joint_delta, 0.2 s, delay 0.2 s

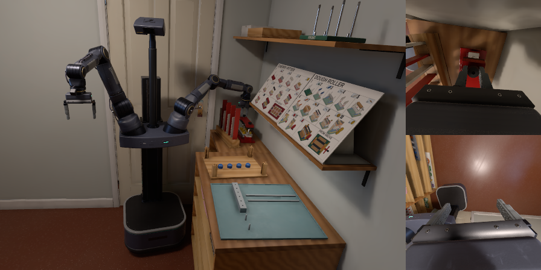R joints -11 1 -29 93 -19 81 -16, 362 -398 350, 0 0 -100, 0 -100 0, 110. L joints -48 -50 -120 46 -41 80 79, -130 766 171, -1 1 -100, 14 99 1, 26. Torso joints 575. Base. Camera 1693 -185 772, -88 29 -37, 29 96 7

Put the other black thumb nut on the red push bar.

L508475567491435527032493
